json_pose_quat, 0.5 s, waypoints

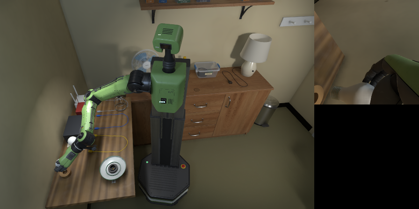R 420 -558 163, -8 -76 -65, 100 -9 -1, 46, tips 15 16 124, 24 78 125, 6 76 125, -10 42 56. Base. Camera 886 45 1120, -72 -9 -68, -13 99 0
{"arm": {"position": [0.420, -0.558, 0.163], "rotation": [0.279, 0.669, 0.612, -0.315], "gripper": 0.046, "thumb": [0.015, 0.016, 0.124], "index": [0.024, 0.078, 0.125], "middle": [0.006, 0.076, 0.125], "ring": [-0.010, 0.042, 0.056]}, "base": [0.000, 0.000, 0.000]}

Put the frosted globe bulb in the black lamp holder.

{"arm": {"position": [0.446, -0.475, 0.141], "rotation": [0.356, 0.393, 0.820, -0.217], "gripper": 0.031, "thumb": [0.016, 0.033, 0.121], "index": [0.023, 0.067, 0.124], "middle": [0.005, 0.068, 0.123], "ring": [-0.010, 0.043, 0.056]}}
